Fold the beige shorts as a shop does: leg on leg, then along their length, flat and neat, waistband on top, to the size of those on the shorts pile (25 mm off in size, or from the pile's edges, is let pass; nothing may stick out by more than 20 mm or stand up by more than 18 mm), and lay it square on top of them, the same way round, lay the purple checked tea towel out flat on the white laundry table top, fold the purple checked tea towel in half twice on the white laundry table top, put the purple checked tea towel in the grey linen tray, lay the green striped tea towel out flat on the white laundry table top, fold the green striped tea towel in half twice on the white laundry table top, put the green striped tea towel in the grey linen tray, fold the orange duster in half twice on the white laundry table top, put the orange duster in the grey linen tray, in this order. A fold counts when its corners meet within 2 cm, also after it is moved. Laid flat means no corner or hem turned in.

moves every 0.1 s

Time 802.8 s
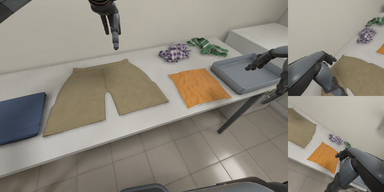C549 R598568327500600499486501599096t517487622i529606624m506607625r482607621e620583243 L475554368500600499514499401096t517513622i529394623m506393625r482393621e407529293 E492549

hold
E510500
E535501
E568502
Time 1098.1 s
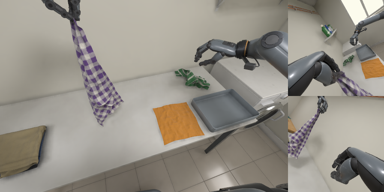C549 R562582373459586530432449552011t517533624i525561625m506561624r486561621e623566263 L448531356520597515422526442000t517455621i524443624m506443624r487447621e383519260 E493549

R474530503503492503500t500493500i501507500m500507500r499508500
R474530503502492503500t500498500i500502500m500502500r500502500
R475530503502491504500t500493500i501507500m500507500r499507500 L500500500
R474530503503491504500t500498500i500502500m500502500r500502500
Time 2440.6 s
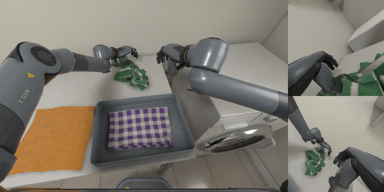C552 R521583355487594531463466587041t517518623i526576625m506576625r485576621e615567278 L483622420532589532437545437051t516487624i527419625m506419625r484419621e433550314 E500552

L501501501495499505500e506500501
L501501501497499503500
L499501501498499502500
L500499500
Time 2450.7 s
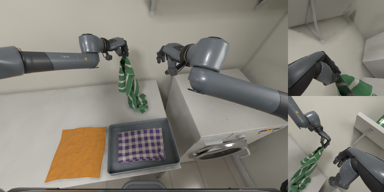C552 R521583355487594531463466587041t517518623i526576625m506576625r485576621e615567278 L476602405527591533441542431000t515460623i524450625m506451625r487453621e403542301 E500552

hold
hold
hold
hold
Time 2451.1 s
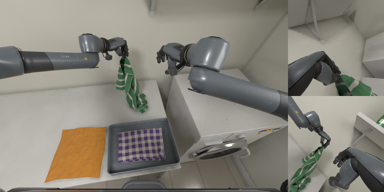C552 R521583355487594531463466587041t517518623i526576625m506576625r485576621e615567278 L476602405527591533441542431000t515460623i524450625m506451625r487453621e403542301 E500552

R502503497502500501500 L500493498501499499500
R505506494503499502500t500499501i500501500m500501500r500501500 L499486495502498498500
R508510491505498502500 L499479491504498497500
R510513488506497503500t500498500 L499472488505498497500
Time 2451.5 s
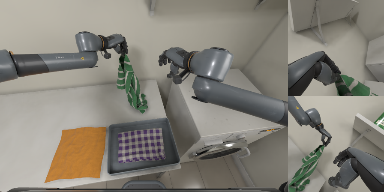C552 R524586353484592536463460584043t516517624i526576625m506576625r485577621e618568272 L476595402529588537445547431000t515460623i524450625m506451625r487453621e399544298 E500552

R510514487507497503500m500501500r500501500 L498470487505497496500
R510515489507498503500i500501500m500501500r500501500 L498470488505497496500
R508516490507498503500m500501500 L497472489505497496500
R506516491507497504500t500499500i500502500m500501500r500501500 L497472489505497496500
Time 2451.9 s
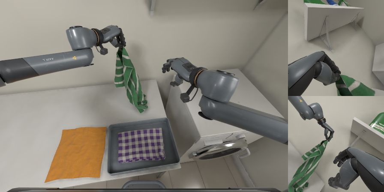C552 R527592349479587544462451578045t516516623i526577625m506577625r485577621e622572259 L475583398532584544450554433000t515460623i524450625m506451625r487453621e391548291 E500552

R505517492507497504500m500501500 L496472489505497496500
R504517492506497503500m500501500r500502500 L496471488506497496500
R503516492506498503500m500501500 L497472488505497496500
R502517493506498503500t500499500i500501500m500501500 L496472488505497497500
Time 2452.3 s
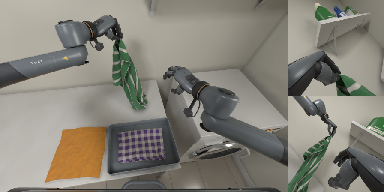C552 R529600345472580553462440571047t516515623i526578625m506579625r485579621e621581247 L473569393535577553458563435000t515460623i524450625m506451625r487453621e387550285 E500552

R501517494506498503500 L495472488505497498500
R501516494505498504500t501498500m500501500r500501500 L493473488504497497500
R501516494505498504500i500501500 L493473488504498497500
R502517494506498503500m500501500 L493473487505498497500
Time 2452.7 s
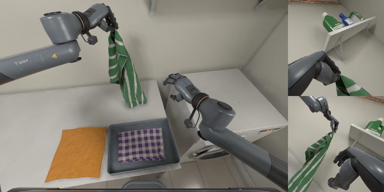C552 R529607343466574558463432564049t517514623i527579625m506580625r484580621e616593236 L470557387536572559463569438000t515460623i524450625m506451625r487453621e383549280 E500552

R502519495506498503500t500499500m500501500 L492472487505497497500
R501518496505498503500i500501500m500501500r500501500 L492472487505497498500
R501519497505498504500m500501500 L492472487504497498500
R501519498506497504500t500498500i500502500m500502500r500502500 L492473488504497497500
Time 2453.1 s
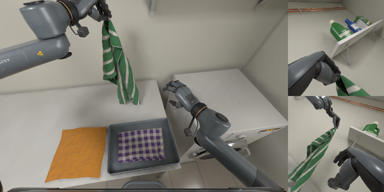C552 R530615341460567563465425557051t517513623i527580625m506581625r484581621e605604224 L466544382535567566468575441000t515460623i524450625m506452625r487453621e380547274 E500552

R500521499506497504500 L493473487505497497500
R500522499507498504500t500498500i500502500m500502500r500502500 L494473487506496497500
R499523499508498505500 L494473487506496497500
R497524499507498505500t500498500i500502500r500502500e458517488 L494473486506496498500e496491488
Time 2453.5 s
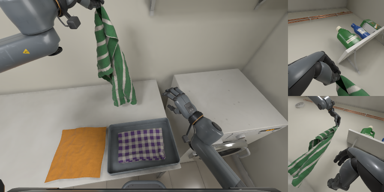C552 R529625341454556569468417546054t517511623i527582625m506583625r484583621e588614216 L464532376534559573475581446000t515460623i524451625m506452624r487453621e377545269 E500552

R496523499507498505500t500499500i500501500m500501500e463513493 L495476487505497498500e497490489
R497520498506498504500t500499500i500501500e473509497 L496480490504497498500e498494492
R498515499504499503500e483506500 L498485492504498498500e499497494
R499510500503499502500 L499489495503498499500e499497496
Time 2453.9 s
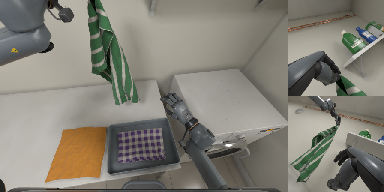C552 R527633340449548572472412539056t517510623i527583625m506583625r484584621e576618214 L462524372532553578479585451000t515460623i524451625m506452624r487453621e376542265 E500552

R499505501 L499494498
R500502501500500501500 L500498499
R500500500
hold
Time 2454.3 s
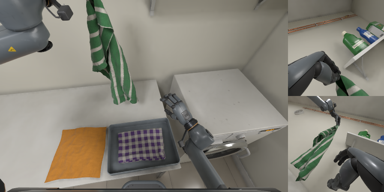C552 R527633341448547572473411538056t517510623i527583625m506583625r484584621e574619214 L462523372532553578480585451000t515460623i524451625m506452624r487453621e376541264 E500552

hold
hold
hold
E502494
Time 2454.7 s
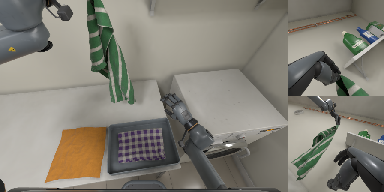C552 R527633340448547572473412538056t517510623i527583625m506583625r484584621e574619214 L462523372532553578480585451000t515460623i524451625m506452624r487453621e376541264 E500552

E507473
E515443
E522418
E524411
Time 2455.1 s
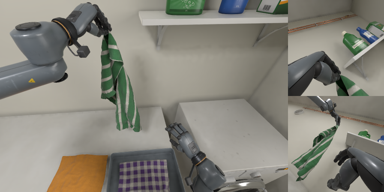C538 R534638336453547575475412540056t517510623i527583625m506583625r484584621e573624207 L471528371537553576477585452000t515460623i524451625m506452624r487453621e379546269 E504537

E520427
hold
hold
hold
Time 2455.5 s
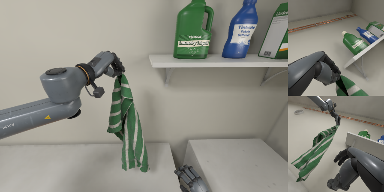C526 R540642333457547577477412541056t517510623i527583625m506583625r484584621e572628202 L478532371541553574474585453000t515460623i524451625m506452624r487453621e381550274 E507526

hold
hold
hold
hold
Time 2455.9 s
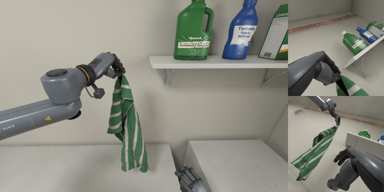C526 R540642333457547577478412541056t517510623i527583625m506583625r484584621e572628202 L478532371541553574474585454000t515460623i524451625m506452624r487453621e381550274 E507526

hold
hold
hold
hold
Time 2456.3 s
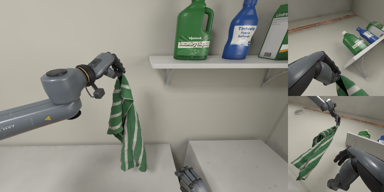C526 R540642333457547577478412541056t517510623i527583625m506583625r484584621e572628202 L478532371541553574474585454000t515460623i524451625m506452624r487453621e381550274 E507526

hold
hold
hold
hold
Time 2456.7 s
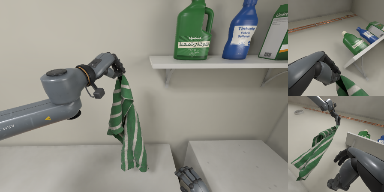C526 R540642333457547577478412541056t517510623i527583625m506583625r484584621e572628202 L478532371541553574474585454000t515460623i524451625m506452624r487453621e381550274 E507526

hold
hold
hold
hold
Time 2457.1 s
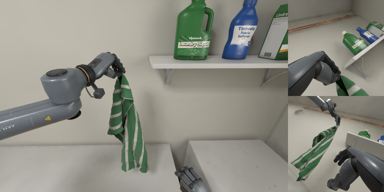C526 R540642333457547577478412541056t517510623i527583625m506583625r484584621e572628202 L478532371541553574474585454000t515460623i524451625m506452624r487453621e381550274 E507526

hold
hold
hold
hold
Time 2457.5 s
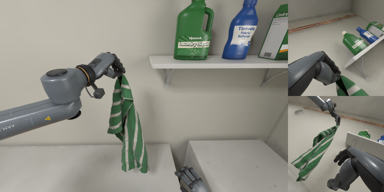C526 R540642333457547577478412541056t517510623i527583625m506583625r484584621e572628202 L478532371541553574474585454000t515460623i524451625m506452624r487453621e381550274 E507526

hold
hold
hold
hold
hold
